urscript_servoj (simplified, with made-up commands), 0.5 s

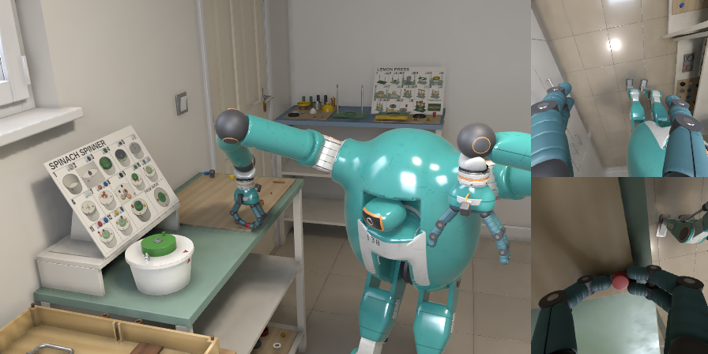R joints 131 54 118 137 90 52 -71, 103 -513 9, -2 -1 -100, -6 100 -1, 19, tips 0 -19 130, 12 17 130, -12 17 130. L joints 110 87 -57 117 -64 105 -28, 390 260 234, 0 0 -100, 0 -100 0, 126, tips 0 75 145, 12 -74 147, -12 -74 147. Torso joints 433. Base. Camera 1474 478 775, -79 -52 -33, -54 84 -5
right: servoj([2.2940, 0.9359, 2.0592, 2.3877, 1.5645, 0.9080, -1.2369])
right: rq_move(217)
right: set_thumb([0.000, -0.019, 0.130])
right: set_index([0.012, 0.017, 0.130])
right: set_middle([-0.012, 0.017, 0.130])
left: servoj([1.9146, 1.5121, -1.0013, 2.0484, -1.1158, 1.8343, -0.4956])
left: rq_move(0)
left: set_thumb([0.000, 0.075, 0.145])
left: set_index([0.012, -0.074, 0.147])
left: set_middle([-0.012, -0.074, 0.147])
set_torso([0.433])
set_base([0.000, 0.000, 0.0000])

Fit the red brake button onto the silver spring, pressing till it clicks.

right: rq_move(255)
right: set_thumb([0.000, -0.016, 0.127])
right: set_index([0.012, 0.012, 0.129])
right: set_middle([-0.012, 0.013, 0.129])
